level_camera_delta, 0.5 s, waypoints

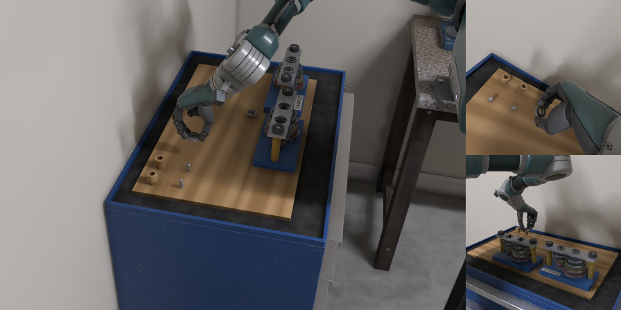R -60 755 1017, -2 100 0, -94 -2 35, 22, tips 15 29 124, 24 65 125, 7 66 125, -9 40 59, -21 39 54. Base. Camera 831, 2 62 78, 100 -3 0

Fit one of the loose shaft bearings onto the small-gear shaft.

R620450520500511499485t501513497i499494499m500495498r500501499l500502497 B500500500
